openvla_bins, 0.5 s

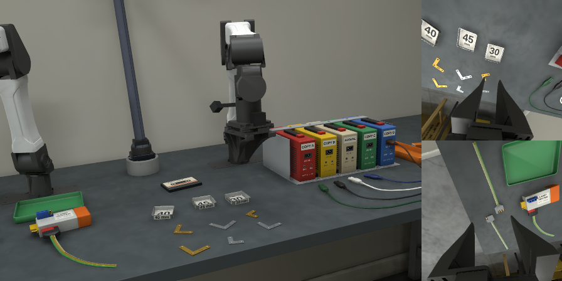R -517 67 885, 9 96 28, 94 -17 28, 75. L 73 38 1001, 6 98 19, 90 -14 41, 28. Camera 412, -5 -97 -25

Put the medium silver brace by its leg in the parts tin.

128 128 128 128 128 128 255 148 182 66 118 110 122 94
